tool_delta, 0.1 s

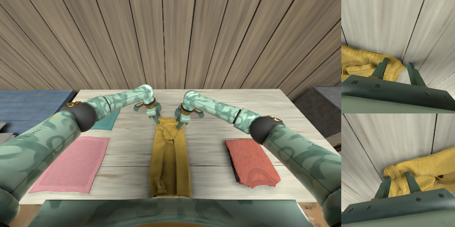R 46 574 374, -26 97 0, 0 0 -100, 41. L -78 584 417, 24 97 -6, 0 6 100, 53. Base. Head 0 52. Camera 1380, 0 79 61, 100 0 0

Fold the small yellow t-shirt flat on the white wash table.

R500499500500500500500 L501500503500500500501 B500500500
